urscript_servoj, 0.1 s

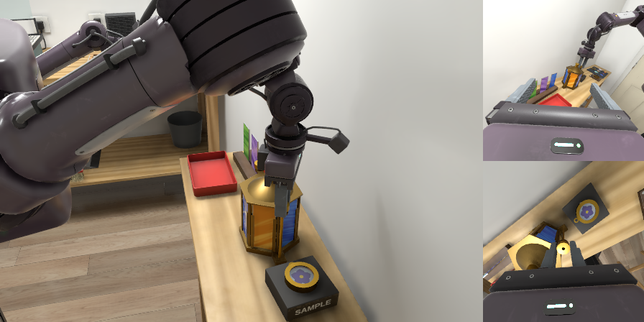R joints 129 32 -130 107 -64 26 -158, 475 -168 1003, 0 0 -100, -68 -74 0, 25. L joints -23 56 42 112 -67 45 -125, 427 298 1106, 41 -90 -14, -89 -42 17, 110. Torso joints 725. Base. Camera 148 -655 1449, 38 76 -52, 89 -45 -1
servoj([2.2572, 0.5627, -2.2722, 1.8661, -1.1235, 0.4541, -2.7659]) # right
rq_move(196) # right
servoj([-0.3930, 0.9752, 0.7356, 1.9491, -1.1663, 0.7937, -2.1897]) # left
rq_move(0) # left
set_torso([0.725])
set_base([0.000, 0.000, 0.0000])

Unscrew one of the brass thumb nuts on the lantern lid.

servoj([2.2574, 0.5621, -2.2749, 1.8677, -1.1216, 0.4529, -2.7798]) # right
rq_move(173) # right
servoj([-0.3932, 0.9751, 0.7366, 1.9492, -1.1668, 0.7940, -2.1895]) # left
set_base([0.000, 0.000, 0.0001])
